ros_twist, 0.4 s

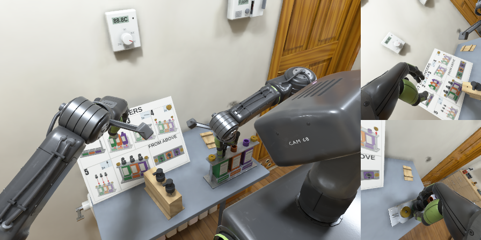R 402 -110 1050, -1 0 -100, 66 -75 -1, 28, tips 14 25 124, 24 68 125, 6 68 125, -11 43 56, -22 42 51. L 444 223 1267, 43 1 -90, -73 58 -34, 31, tips 15 -24 124, 24 -70 125, 6 -70 125, -10 -40 66, -21 -39 60. Base. Camera -63 295 1625, 73 -37 -58, -48 -87 -4

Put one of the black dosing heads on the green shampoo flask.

right_twist: {linear: {x: -0.002, y: -0.002, z: 0.016}, angular: {x: 0.02, y: 0.01, z: 1.70}}
right_gripper: {position: 0.043}
right_thumb: {thumb_x: 0.001, thumb_y: -0.015, thumb_z: 0.001}
right_index: {index_x: 0.000, index_y: 0.020, index_z: 0.000}
right_middle: {middle_x: 0.000, middle_y: 0.020, middle_z: 0.001}
right_ring: {ring_x: 0.001, ring_y: -0.005, ring_z: 0.014}
right_little: {little_x: 0.000, little_y: -0.005, little_z: 0.010}
left_twist: {linear: {x: -0.003, y: -0.001, z: 0.001}, angular: {x: 0.00, y: 0.00, z: 0.00}}
left_gripper: {position: 0.032}
left_thumb: {thumb_x: 0.000, thumb_y: 0.000, thumb_z: 0.000}
left_index: {index_x: 0.000, index_y: 0.000, index_z: 0.000}
left_middle: {middle_x: 0.000, middle_y: 0.000, middle_z: 0.000}
left_ring: {ring_x: 0.000, ring_y: 0.000, ring_z: 0.000}
left_little: {little_x: 0.000, little_y: 0.000, little_z: 0.000}
cmd_vel: {linear: {x: 0.000, y: 0.000}, angular: {z: 0.000}}
